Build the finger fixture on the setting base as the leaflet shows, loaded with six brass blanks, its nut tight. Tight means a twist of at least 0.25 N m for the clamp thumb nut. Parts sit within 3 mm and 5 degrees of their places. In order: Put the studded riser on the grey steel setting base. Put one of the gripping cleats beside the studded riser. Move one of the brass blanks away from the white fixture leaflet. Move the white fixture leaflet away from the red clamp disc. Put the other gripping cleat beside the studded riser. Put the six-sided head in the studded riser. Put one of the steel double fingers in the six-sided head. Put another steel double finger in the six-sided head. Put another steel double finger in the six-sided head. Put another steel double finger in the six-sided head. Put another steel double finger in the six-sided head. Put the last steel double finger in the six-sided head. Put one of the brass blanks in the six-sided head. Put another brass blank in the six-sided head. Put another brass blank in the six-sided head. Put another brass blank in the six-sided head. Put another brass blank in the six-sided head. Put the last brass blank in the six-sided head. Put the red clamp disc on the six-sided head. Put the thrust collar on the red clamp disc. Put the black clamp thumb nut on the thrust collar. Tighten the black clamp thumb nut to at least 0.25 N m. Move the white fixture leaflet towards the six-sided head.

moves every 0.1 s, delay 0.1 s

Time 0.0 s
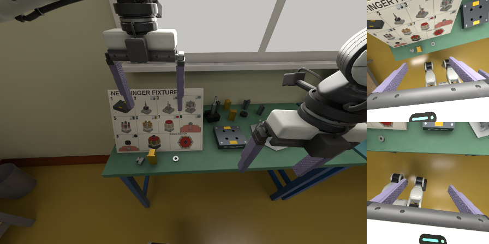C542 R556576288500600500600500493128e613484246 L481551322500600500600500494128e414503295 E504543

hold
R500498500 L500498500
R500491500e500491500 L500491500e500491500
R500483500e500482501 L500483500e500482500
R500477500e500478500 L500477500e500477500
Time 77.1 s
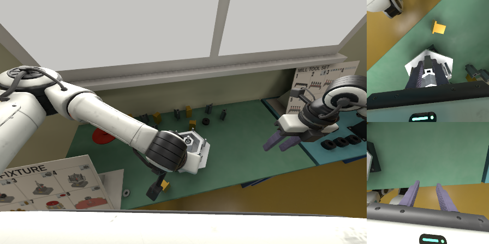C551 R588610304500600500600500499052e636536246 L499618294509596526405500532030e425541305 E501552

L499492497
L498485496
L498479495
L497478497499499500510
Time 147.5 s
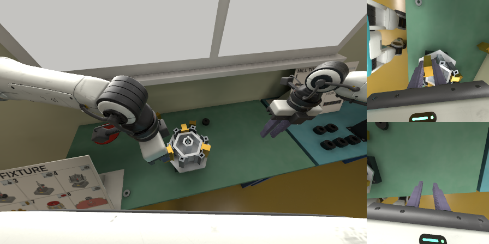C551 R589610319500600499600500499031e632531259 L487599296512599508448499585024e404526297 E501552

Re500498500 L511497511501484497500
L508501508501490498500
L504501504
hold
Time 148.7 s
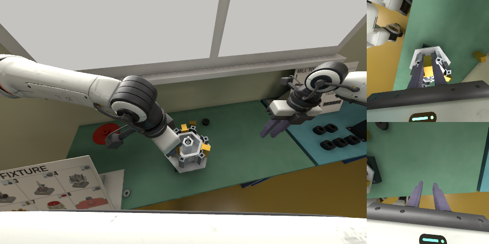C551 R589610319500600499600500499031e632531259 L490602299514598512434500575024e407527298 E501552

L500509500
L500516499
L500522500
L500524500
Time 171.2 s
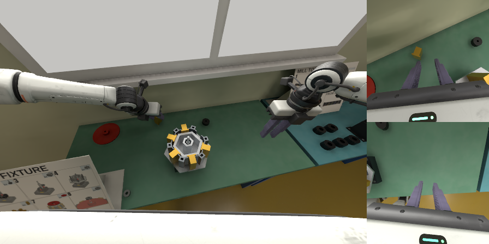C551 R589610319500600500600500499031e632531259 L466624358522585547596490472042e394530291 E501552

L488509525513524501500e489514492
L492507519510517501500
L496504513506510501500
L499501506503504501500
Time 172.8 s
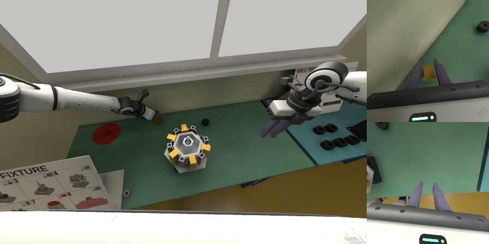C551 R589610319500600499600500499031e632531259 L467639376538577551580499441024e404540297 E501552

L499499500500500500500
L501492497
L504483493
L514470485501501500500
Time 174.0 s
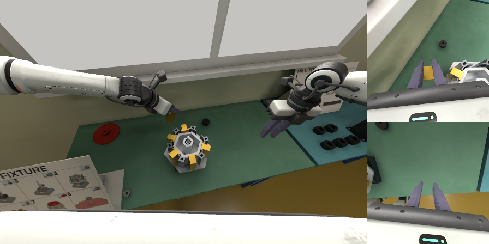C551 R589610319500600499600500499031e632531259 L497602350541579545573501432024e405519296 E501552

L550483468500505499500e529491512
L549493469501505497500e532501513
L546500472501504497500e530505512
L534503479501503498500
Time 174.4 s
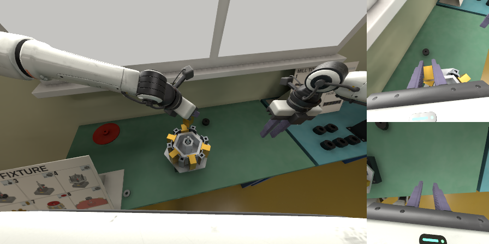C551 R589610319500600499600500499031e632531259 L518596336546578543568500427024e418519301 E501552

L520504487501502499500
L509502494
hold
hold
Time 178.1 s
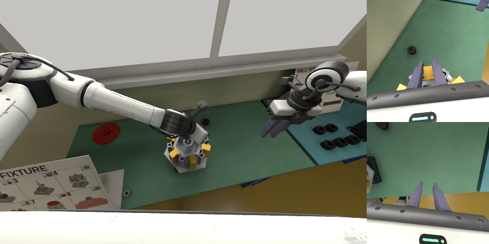C551 R589610319500600499600500499031e632531259 L526618331548577542566500425034e425535305 E501552

L499499499
L495495496
L491489493499500501500
L489483489
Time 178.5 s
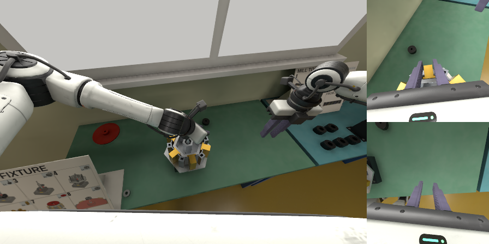C551 R589610319500600499600500499031e632531259 L524615330547578541566500425031e423533304 E501552

L486479488500500500523
L483481492499499500500
L479485497497498500500
L469491503495495500500
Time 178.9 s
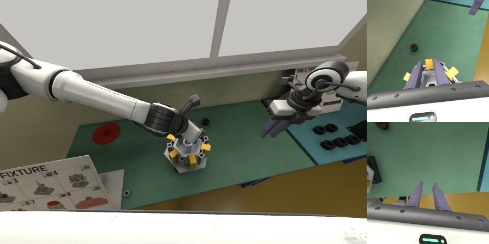C551 R589610319500600499600500499031e632531259 L516607326547579541567498426053e415526302 E501552

L458497508493491500500
L450501511492489501500
L446503511491489501500e464490478
L445506510492488501500e467492477
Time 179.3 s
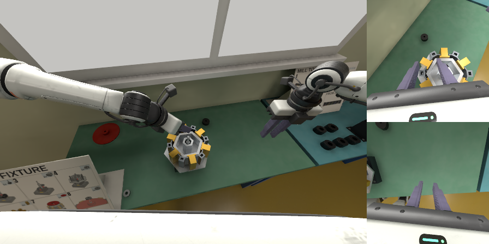C551 R589610319500600499600500499031e632531259 L495607330540583538577491437054e399523293 E501552

L444508509493488502500
L444511509493488503500
L443513510493487503500
L441515509493487503500
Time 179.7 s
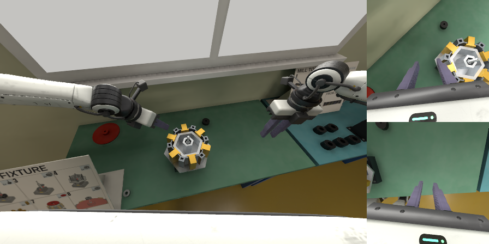C551 R589609319500600499600500499031e632531259 L470611334531588535588487455054e386523283 E501552

L440515509493487504500
L440516509494486504500
L440516509495486504500e484511480
L439516509495486504500
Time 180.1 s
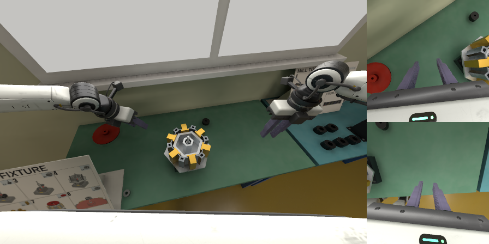C551 R589609319500600499600500499031e632531259 L444618338520593532596488475054e377526273 E501552

L439516509495486504500
L440516509496486505500
L440516509496486505500
L440516509497486505500
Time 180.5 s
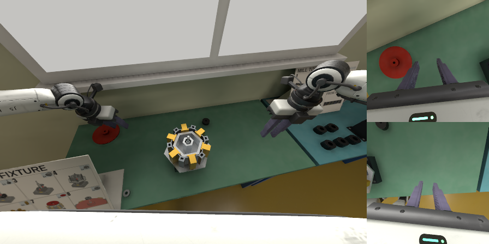C551 R589609319500600500600500499031e632531259 L417625342508596528600493496054e373529267 E501552

L441515509498486505500
L447515508498487504500
L455514507499489504500
L469513506499493503500
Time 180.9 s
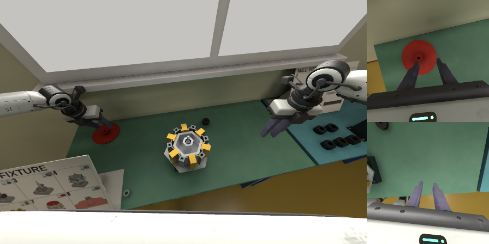C551 R589609319500600500600500499031e632531259 L394632346497597526599499516054e372532266 E501552

L483510504500496502500
L493505503
hold
L500500500500500500500
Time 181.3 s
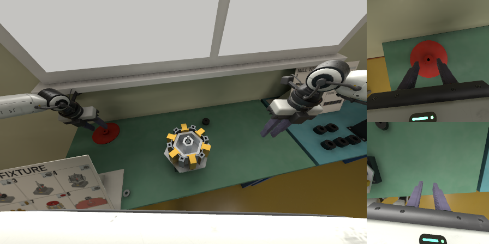C551 R589609319500600499600500499031e632531259 L389634347495597525598500519054e373533267 E501552

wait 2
L501506502
L501514504
L500522505
L499526506
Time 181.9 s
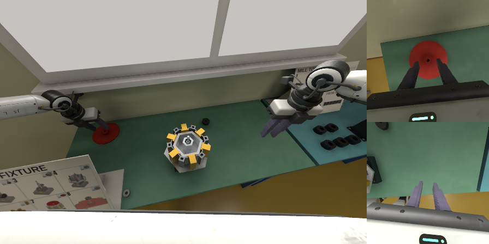C551 R589609319500600499600500499031e632531259 L389639348495597525598500519054e375536270 E501552

L499523506
L499516505500499500460
L500508503500499500460
L500502501501500500460
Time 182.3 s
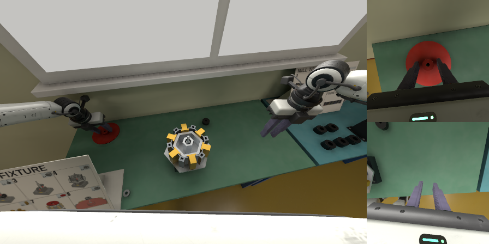C551 R589609319500600499600500499031e632531259 L389648350495597525598500520054e378539274 E501552

hold
L500500499500500500460
L500500500500500500490
L500498500500500500490
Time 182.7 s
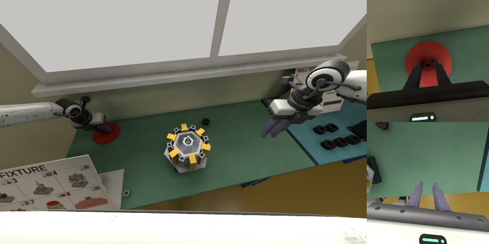C551 R589609319500600499600500499031e632531259 L389648350494597525598500520035e377539273 E501552

L502492499500500500490
L507484498
L520477494500500499500
L534472489
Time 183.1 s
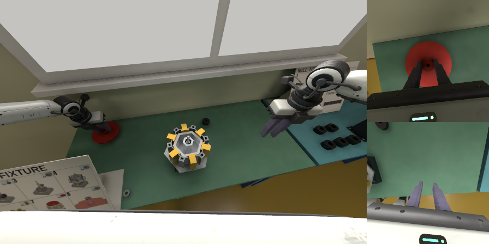C551 R589609319500600499600500499031e632531259 L393642349495597525598500520035e376537271 E501552

L546469486
L555469484499500499500
L559470483499500498500e505486507
L560470482e509484512
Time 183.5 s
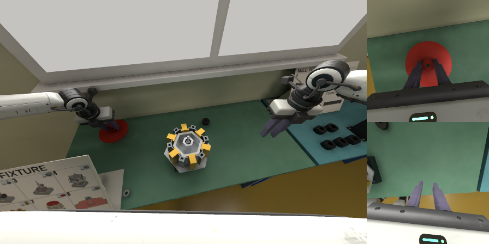C551 R589609319500600499600500499031e632531259 L416629342496597525598499520035e376531272 E501552

L560470482499500499500
L560470482499500498500
L560470482
L560470482
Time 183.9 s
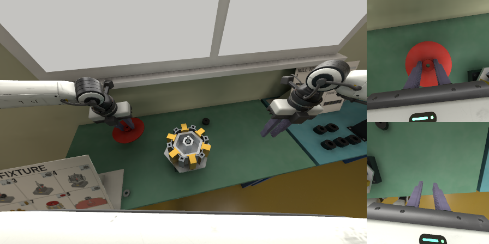C551 R589609319500600499600500499031e632531259 L442615334498597525598497520035e383525280 E501552

L560471482499500499500e530482527
L560471482499500498500e534481526
L560471482e539482525
L560473482e544483524
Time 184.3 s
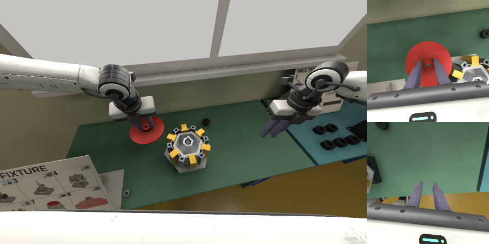C551 R589609319500600499600500499031e632531259 L468603326499597524598496521035e399517292 E501552

L561476482e550483522
L562480483e556484519
L558488483501501501500
L550497485501501503500
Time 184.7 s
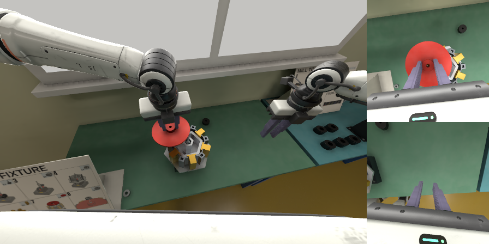C551 R589609319500600499600500499031e632531259 L495595318498597524598497520035e424511301 E501552

L535504490
L521506494501501501500
L508504497
L502501499500500500500
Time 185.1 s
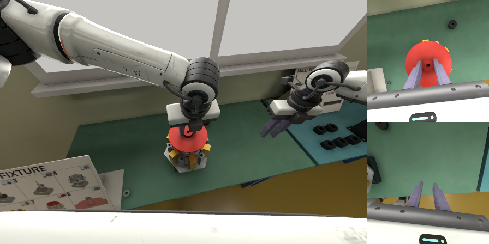C551 R589609319500600499600500499031e632531259 L506597315495597526598500520035e437511303 E501552

L500500500
hold
hold
L499502500
L498506499
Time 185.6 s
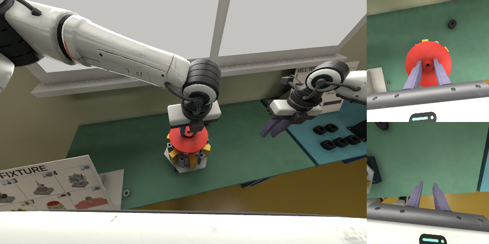C551 R589609319500600499600500499031e632531259 L506597315495597525598500520035e437512303 E501552

L499507499
L500507499
L500511500
L500515500
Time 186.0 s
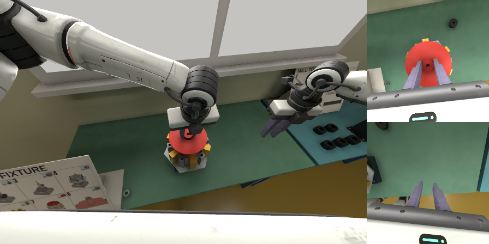C551 R589609319500600499600500499031e632531259 L505600315495597525598500520035e437514304 E501552

L500516500
L499515500
L499511500
L499507500
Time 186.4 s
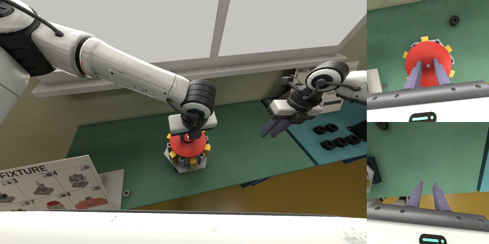C551 R589609319500600499600500499031e632531259 L505608315495597525598500520035e438518305 E501552

hold
hold
L499502500499500500515
hold
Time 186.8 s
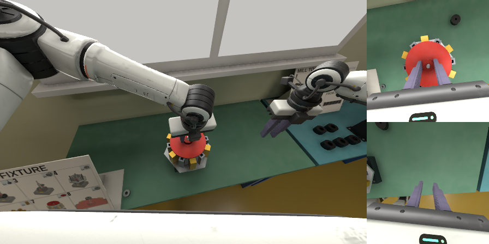C551 R589609319500600500600500499031e632531259 L505609315495597525598500520035e438518305 E501552

hold
hold
L501498499
L501492498
